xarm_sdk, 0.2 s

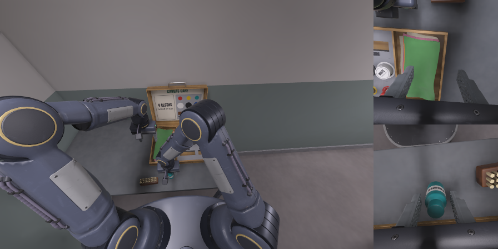R 317 78 48, 0 0 -100, -1 100 0, 46. L 436 181 233, 1 0 -100, 0 100 0, 69. Base. Head -3 49. Camera 51 -3 780, 66 -3 -75, -5 -100 0
right.set_servo_cartesian([316.9, 78.4, 48.2, 180.0, -0.2, -179.4])
right.set_gripper_position(353)
left.set_servo_cartesian([436.3, 180.7, 232.8, 179.7, 0.3, -179.9])
left.set_gripper_position(530)
base.move(0.0, 0.0, 0.0)
head.move(-2.8, 48.7)

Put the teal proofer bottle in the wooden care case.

right.set_servo_cartesian([316.8, 78.6, 44.0, 180.0, 0.0, -179.4])
left.set_servo_cartesian([436.1, 180.6, 232.8, 179.7, 0.3, -179.9])
head.move(-2.7, 48.8)
